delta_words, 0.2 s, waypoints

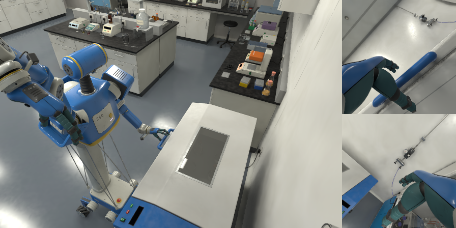R -275 395 377, 0 100 0, 90 0 -43, 96, tips 15 -12 123, 21 106 124, 4 106 125. L -15 1274 1151, 81 43 -39, -39 90 18, 96, tips 15 12 123, 22 -106 124, 4 -106 126. Base. Camera 1625, 2 66 75, 100 -3 0

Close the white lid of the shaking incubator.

R left 1 L left 16 up 11 away 10 tipaway 0t500500500i500500500m500499500 B500500500
